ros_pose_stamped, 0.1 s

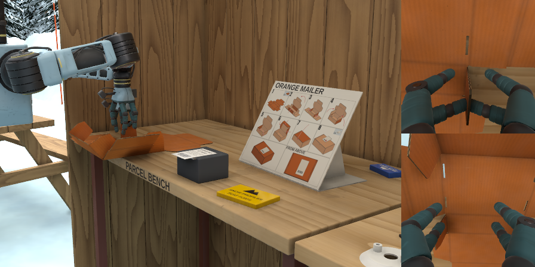R 475 35 966, 0 0 -100, 2 100 0, 81, tips 18 -48 131, 19 49 131, -19 48 131, -19 -48 131. L 561 209 904, -1 0 -100, 1 100 0, 46, tips 18 34 131, 19 -28 131, -19 -7 106, -19 6 105. Base. Camera -294 -1544 1289, 56 80 -20, 82 -58 0
right_pose: {position: {x: 0.4746, y: 0.0350, z: 0.9662}, orientation: {x: 0.008, y: 1.000, z: 0.000, w: 0.001}}
right_gripper: {position: 0.0810}
right_thumb: {thumb_x: 0.0183, thumb_y: -0.0485, thumb_z: 0.1309}
right_index: {index_x: 0.0186, index_y: 0.0487, index_z: 0.1310}
right_middle: {middle_x: -0.0186, middle_y: 0.0479, middle_z: 0.1307}
right_ring: {ring_x: -0.0186, ring_y: -0.0484, ring_z: 0.1310}
left_pose: {position: {x: 0.5609, y: 0.2087, z: 0.9043}, orientation: {x: -0.006, y: -1.000, z: 0.002, w: 0.003}}
left_gripper: {position: 0.0459}
left_thumb: {thumb_x: 0.0184, thumb_y: 0.0338, thumb_z: 0.1312}
left_index: {index_x: 0.0186, index_y: -0.0283, index_z: 0.1312}
left_middle: {middle_x: -0.0186, middle_y: -0.0069, middle_z: 0.1056}
left_ring: {ring_x: -0.0186, ring_y: 0.0064, ring_z: 0.1047}
base: {forward: 0.0000, left: 0.0000, turn_left: 0.000}

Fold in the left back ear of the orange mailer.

right_pose: {position: {x: 0.4752, y: 0.0348, z: 0.9654}, orientation: {x: 0.008, y: 1.000, z: 0.000, w: 0.000}}
right_gripper: {position: 0.0812}
right_thumb: {thumb_x: 0.0183, thumb_y: -0.0481, thumb_z: 0.1310}
right_index: {index_x: 0.0186, index_y: 0.0483, index_z: 0.1311}
right_middle: {middle_x: -0.0186, middle_y: 0.0477, middle_z: 0.1308}
right_ring: {ring_x: -0.0186, ring_y: -0.0491, ring_z: 0.1309}
left_pose: {position: {x: 0.5837, y: 0.2102, z: 0.9034}, orientation: {x: -0.006, y: -1.000, z: 0.000, w: 0.001}}
left_gripper: {position: 0.0455}
left_thumb: {thumb_x: 0.0185, thumb_y: 0.0333, thumb_z: 0.1308}
left_index: {index_x: 0.0186, index_y: -0.0282, index_z: 0.1312}
left_middle: {middle_x: -0.0186, middle_y: 0.0030, middle_z: 0.0977}
left_ring: {ring_x: -0.0186, ring_y: -0.0022, ring_z: 0.0988}
